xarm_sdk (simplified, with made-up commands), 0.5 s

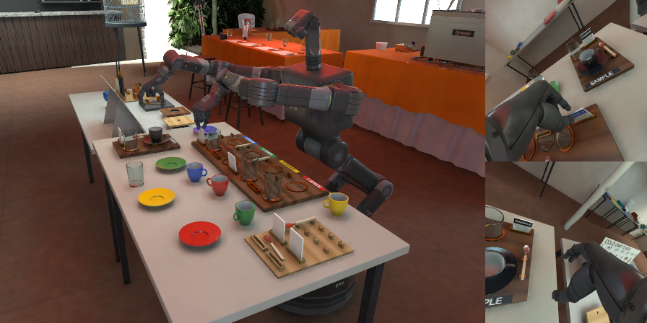R 620 -418 153, 0 0 -100, 88 -48 0, 72, tips 15 3 124, 24 90 125, 6 90 125, -10 40 66, -21 39 59. L 486 -173 104, 6 -1 -100, -99 -12 -6, 3, tips 15 -32 125, 16 -56 127, 7 -44 67, -10 -42 59, -21 -41 54. Base. Camera 1048 1266 622, -43 -81 -40, -89 46 1
right.set_servo_cartesian([620.1, -417.8, 153.1, -179.8, 0.0, 61.1])
right.set_gripper_position(640)
right.move_thumb(15.3, 3.0, 124.5)
right.move_index(23.7, 90.2, 125.4)
right.move_middle(5.9, 90.4, 125.3)
right.move_ring(-10.1, 40.2, 65.9)
right.move_little(-21.4, 38.7, 59.4)
left.set_servo_cartesian([485.7, -173.2, 104.2, -176.4, -1.0, -83.3])
left.set_gripper_position(27)
left.move_thumb(14.6, -31.9, 125.0)
left.move_index(15.8, -56.0, 126.7)
left.move_middle(6.5, -44.0, 66.6)
left.move_ring(-10.0, -41.6, 59.2)
left.move_little(-21.5, -40.6, 54.1)
base.move(0.0, 0.0, 0.0)

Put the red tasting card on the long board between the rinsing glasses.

right.set_servo_cartesian([620.1, -417.4, 153.3, -179.8, 0.0, 61.1])
right.set_gripper_position(638)
right.move_thumb(15.3, 3.1, 124.5)
right.move_index(23.6, 90.4, 125.4)
right.move_middle(5.8, 89.8, 125.3)
right.move_ring(-10.1, 40.9, 66.0)
right.move_little(-20.5, 38.4, 59.0)
left.set_servo_cartesian([494.5, -76.5, 135.3, -176.3, -1.0, -83.8])
left.set_gripper_position(133)
left.move_thumb(14.6, -25.7, 124.5)
left.move_index(14.9, -68.0, 125.9)
left.move_middle(6.6, -43.6, 74.3)
left.move_ring(-10.0, -40.2, 65.0)
left.move_little(-21.7, -40.6, 58.4)
base.move(0.0, 0.1, 0.0)
